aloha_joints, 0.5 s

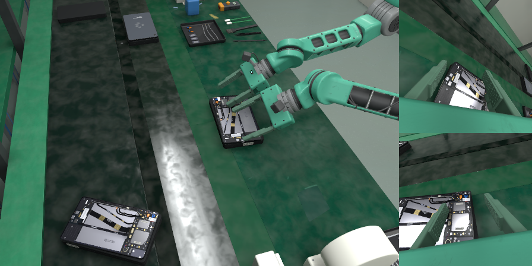R joints -17 -19 23 85 150 42 6, 553 -115 43, 82 5 -57, 13 -99 9, 80. L joints -23 -15 15 96 146 51 42, 545 70 90, 83 -8 -56, 19 -89 41, 80. Torso joints 315. Base. Camera 759 720 781, -10 -67 -74, -99 13 1
[-0.401, -0.259, 0.262, 1.683, 2.540, 0.885, 0.734, 0.77, -0.297, -0.337, 0.407, 1.481, 2.623, 0.726, 0.103, 0.77, 0.315, 0.000, 0.000, 0.000]

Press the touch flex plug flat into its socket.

[-0.398, -0.246, 0.239, 1.645, 2.555, 0.816, 0.759, 0.77, -0.301, -0.342, 0.398, 1.478, 2.615, 0.715, 0.119, 0.77, 0.314, 0.000, 0.000, 0.000]
